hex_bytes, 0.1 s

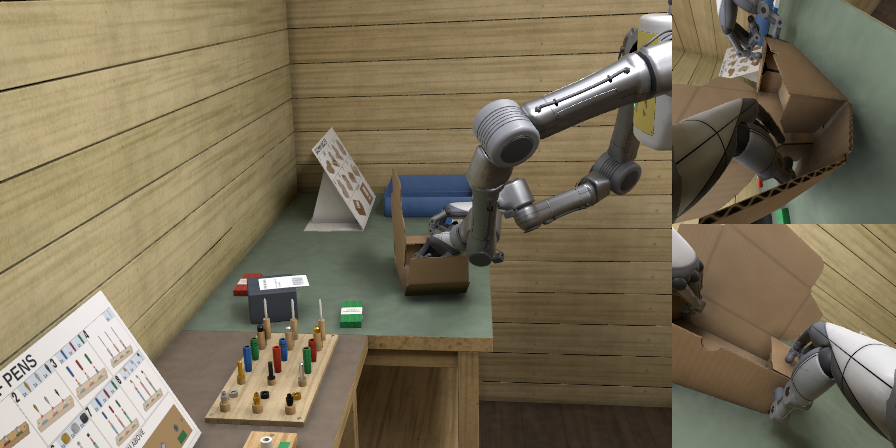R 259 657 2070, -49 87 -1, -86 -49 12, 28, tips 15 20 122, 16 81 124, 7 47 80, -11 43 71. L 177 677 1849, -64 76 -5, 14 5 -99, 13, tips 16 -30 122, 18 -72 124, 7 -47 80, -11 -43 71. Base. Camera 720, -1 27 96, 100 5 0

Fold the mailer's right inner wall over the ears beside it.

800800800800800800C318008008007FF7FA7F2800800800800800800800800800800800800DF1800800800800800800800800800800800800800800800
